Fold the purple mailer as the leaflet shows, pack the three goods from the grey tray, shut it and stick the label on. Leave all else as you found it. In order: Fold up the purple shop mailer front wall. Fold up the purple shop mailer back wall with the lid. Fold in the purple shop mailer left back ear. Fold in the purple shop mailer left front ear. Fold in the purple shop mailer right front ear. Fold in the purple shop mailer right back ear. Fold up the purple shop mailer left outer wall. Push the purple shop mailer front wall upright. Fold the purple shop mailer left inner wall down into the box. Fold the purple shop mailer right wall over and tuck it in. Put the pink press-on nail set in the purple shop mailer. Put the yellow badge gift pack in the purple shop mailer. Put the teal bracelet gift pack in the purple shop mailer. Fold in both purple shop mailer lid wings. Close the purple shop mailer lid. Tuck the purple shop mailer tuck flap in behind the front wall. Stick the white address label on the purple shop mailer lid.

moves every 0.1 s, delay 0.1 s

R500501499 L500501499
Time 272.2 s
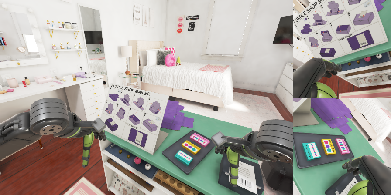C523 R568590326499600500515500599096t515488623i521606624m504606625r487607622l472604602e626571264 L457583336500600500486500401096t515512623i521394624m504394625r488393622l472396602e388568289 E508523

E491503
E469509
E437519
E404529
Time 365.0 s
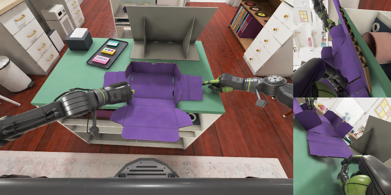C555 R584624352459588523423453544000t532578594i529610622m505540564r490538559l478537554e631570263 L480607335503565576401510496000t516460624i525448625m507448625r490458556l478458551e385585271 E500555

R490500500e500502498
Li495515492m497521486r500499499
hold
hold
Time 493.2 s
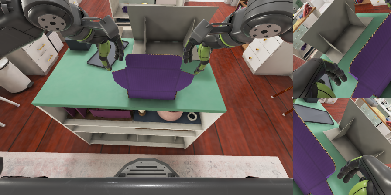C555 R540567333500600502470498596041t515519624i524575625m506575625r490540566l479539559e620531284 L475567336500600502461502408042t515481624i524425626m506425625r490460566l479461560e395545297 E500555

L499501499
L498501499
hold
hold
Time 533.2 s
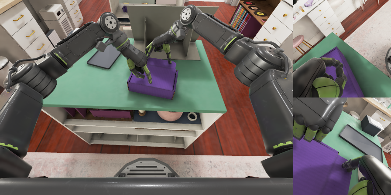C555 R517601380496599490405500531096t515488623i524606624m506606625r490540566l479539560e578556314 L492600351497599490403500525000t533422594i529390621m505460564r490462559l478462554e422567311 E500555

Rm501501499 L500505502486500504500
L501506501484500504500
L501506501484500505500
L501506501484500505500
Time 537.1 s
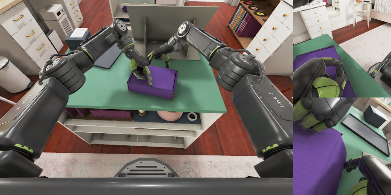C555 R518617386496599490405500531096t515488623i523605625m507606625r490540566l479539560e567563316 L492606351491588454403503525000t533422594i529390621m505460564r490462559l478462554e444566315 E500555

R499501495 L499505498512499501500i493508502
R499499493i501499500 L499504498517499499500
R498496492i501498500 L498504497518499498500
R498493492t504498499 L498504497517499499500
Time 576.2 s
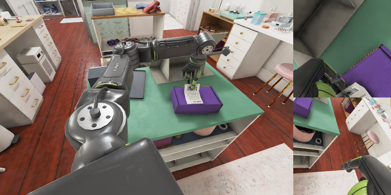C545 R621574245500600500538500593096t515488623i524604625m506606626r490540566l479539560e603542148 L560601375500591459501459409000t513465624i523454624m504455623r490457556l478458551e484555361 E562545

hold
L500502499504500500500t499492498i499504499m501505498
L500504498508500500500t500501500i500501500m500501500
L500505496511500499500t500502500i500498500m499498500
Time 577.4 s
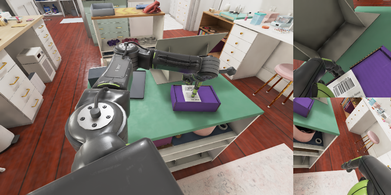C545 R621574245500600500538500593096t515488623i524604625m506606626r490540566l479539560e603543149 L560605375501600504501504400077t514496624i523407624m507401622r490459564l479460558e485556361 E562545

L498511501506500502500i501507502r500500502
L498512503505500502500t502496500m499505501r500500501l500500501
L498513504504500501500
L498513505t503494501m500501500
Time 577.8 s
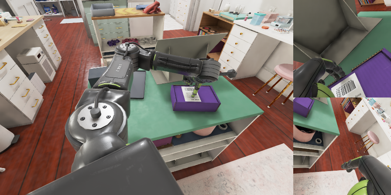C545 R621574245500600501538499593096t515488623i524604625m506606626r490540566l479539560e603543149 L561604376501600510500510400072t513498624i524412625m506411625r490460566l478461559e486557361 E562545

L498513506t503492501
L498513507t504491501
L498513506t504489501
L498512507503499502500t504487501
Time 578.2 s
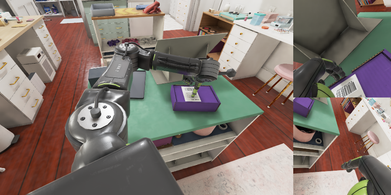C545 R621574245500600501538499593096t515488623i524604625m506606626r490540566l479539560e603543149 L561604377502600510500510400074t514501624i524412626m507412625r490460566l478461560e485557362 E562545

L498512507t504485501
L499512507t504483501
L499512507t504481501
L498511507t504480500
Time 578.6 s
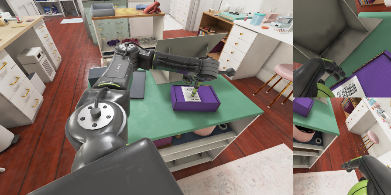C545 R621574246500600501538499593096t515488623i524604625m506606626r490540566l479539560e603543149 L561605378501600510500510400074t514501624i524412626m507412625r490460566l478461560e485557362 E562545

L498511507t504479500
L498511507t503479500
L498511506
hold
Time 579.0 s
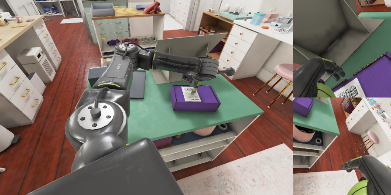C545 R621574245500600501538499593096t515488623i524604625m506606626r490540566l479539560e603543149 L561605380501599510500510401062t517489624i524412626m507412625r490460566l478461560e485557361 E562545

Lt501491500
Lt500493500
Lt500495500
Lt499496500
Lt499497500
L498509503t498498501
L498504502t498499501
L498498501500500502500t498499501
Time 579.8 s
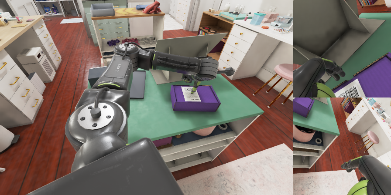C545 R621574245500600501538499593096t515488623i524604625m506606626r490540566l479539560e603543149 L561605380501599511500511401062t517489624i524412626m507412625r490460566l478461560e485557361 E562545

L497496496497501501500t497500500
L496495490494501500500t498503500
L495497484491501500500t500505499
L496499483490501500500t500505499
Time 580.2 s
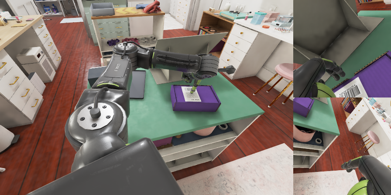C545 R621574245500600500538500593096t515488623i524604625m506606626r490540566l479539560e603542148 L559603378500600506499506400062t515489625i524412626m507412625r490460566l478461560e483556360 E562545

L497505489493501500500
L499510496
L500512499
L500511500
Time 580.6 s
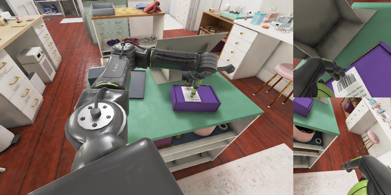C545 R621574245500600500538500593096t515488623i524604625m506606626r490540566l479539560e603542148 L558605373500600496498496400067t515494624i524412626m507412625r490460566l478461560e482556361 E562545

L499508499
L499507499
L499500499m500500501
L499492498
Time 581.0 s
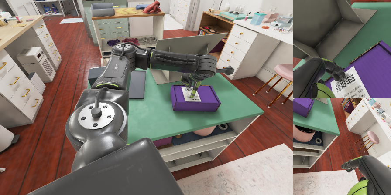C545 R621574245500600500538500593096t515488623i524604625m506606626r490540566l479539560e603543149 L559606373501600497498497400066t515494624i524413625m506412625r490460566l478461560e482557361 E562545

L500491492501500500500
L499495486504500500500
L499503488
L499509495
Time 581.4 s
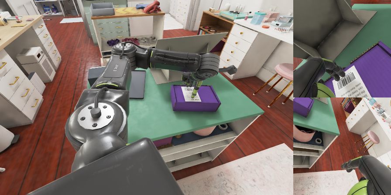C545 R621574245500600500538500593096t515488623i524604625m506606626r490540566l479539560e603542148 L558603370500600499498499400067t515494624i524412626m506412626r490460566l478461560e483556361 E562545

L500511499e502498500
L500511500
L499510499
Lt502499501
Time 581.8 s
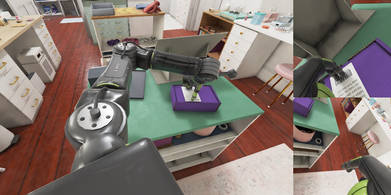C545 R621574245500600500538500593096t515488623i524604625m506606626r490540566l479539560e603542148 L559605369501600500498500400067t513495624i524412626m506412626r490460566l478461560e484556361 E562545

Lt503500501
hold
hold
L498501499t504506501i500494500m500493500
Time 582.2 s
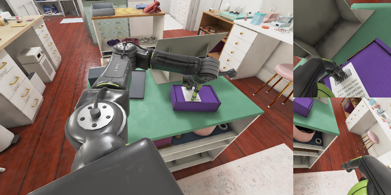C545 R621573245500600500538500593096t515488623i524604625m506606626r490540566l479539560e603542149 L559605369501600498498498400067t513494624i524412626m506413626r490460566l478461560e484556361 E562545

L498491499t504510501i500492500m500489500
L499479497t502511500m500492500
L496470493501501500500t499504500
L486468486501503500500t498499500m500501500
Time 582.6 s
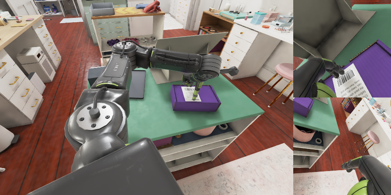C545 R621574245500600500538500593096t515488623i524604625m506606626r490540566l479539560e603542148 L558601368500600499498499400084t517503625i524405626m506403626r490460566l478461560e483555360 E562545

L477469479501504500500t498498500
L471471475500505500500
L468471473500506500500
L467471472500506500500
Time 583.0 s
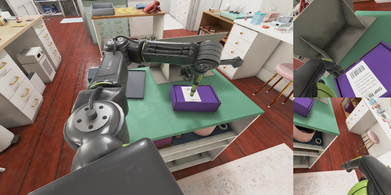C545 R621573245500600500538500593096t515488623i524604625m506606626r490540566l479539560e603542148 L550587360500600500493500400083t515502625i524404626m506404626r490460566l478461560e477551361 E562545

L468472473500506501500e480483496
L472475476500505501500e481477495
L475477479499504501500e482477494
L479482482499503501500e483481495
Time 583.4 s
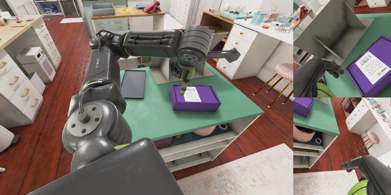C545 R621574245500600500538500593096t515488623i524604625m506606626r490540566l479539560e603542148 L537575349501600501484501401083t515502625i524404626m506404626r490460566l478461560e467545359 E562545

L488491490
hold
L500501500
hold
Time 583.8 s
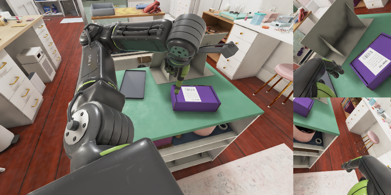C545 R621574245500600500538500593096t515488623i524604625m506606626r490540566l479539560e603542148 L531570345500600501481501402083t515502625i524404626m506404626r490460566l478461560e463540358 E562545

L500501499500501500500
hold
hold
hold
